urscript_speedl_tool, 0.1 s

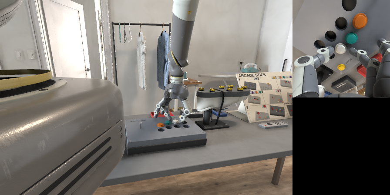R 138 292 670, 0 100 1, -77 0 64, 39, tips 0 -32 176, 30 97 174, 0 30 178, -30 97 174. Base. Camera 377, 0 27 96, 100 2 0

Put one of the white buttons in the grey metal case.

speedl(in_tool([0.000, 0.086, -0.034, -0.25, 0.02, 0.00]), a=5)
rq_move(190)
set_thumb([0.000, 0.000, 0.000])
set_index([0.000, 0.094, -0.047])
set_middle([0.000, 0.000, 0.000])
set_ring([0.000, 0.094, -0.047])
set_base([0.000, 0.000, 0.00])
